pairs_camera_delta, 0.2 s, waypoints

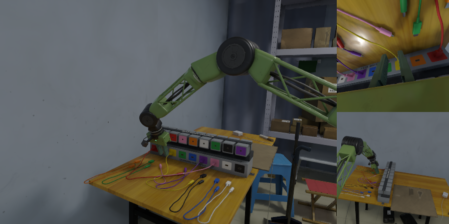R -20 220 1131, 25 85 47, -78 -12 62, 26. Base. Camera 472, 1 -98 -18

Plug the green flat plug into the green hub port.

position x=-41 y=+3 z=+17 rotation rx=+0.5 ry=+1.3 rz=+0.3 | base forward=+0 left=+0 turn_left=+0.0
